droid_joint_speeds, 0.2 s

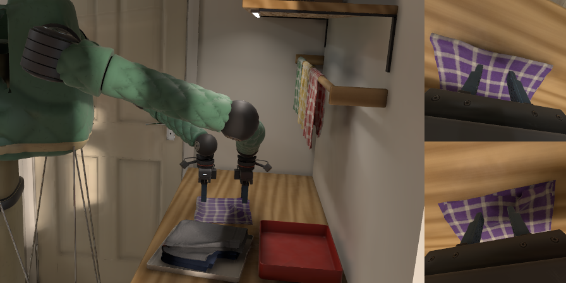R joints 74 7 -106 77 77 -69 -94, 750 169 857, 0 -1 -100, -18 -98 1, 47. L joints 51 49 -84 115 56 -79 57, 593 194 856, 0 0 -100, 18 98 0, 47. Torso joints 872. Base. Camera 250 -1641 1529, 19 95 -23, 98 -18 5

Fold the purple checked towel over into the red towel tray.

[-0.07, -0.05, -0.07, -0.12, -0.02, 0.10, -0.04, 0.58, -0.07, -0.05, -0.04, -0.12, -0.08, 0.09, -0.02, 0.57, 0.005, 0.000, 0.000, 0.00]
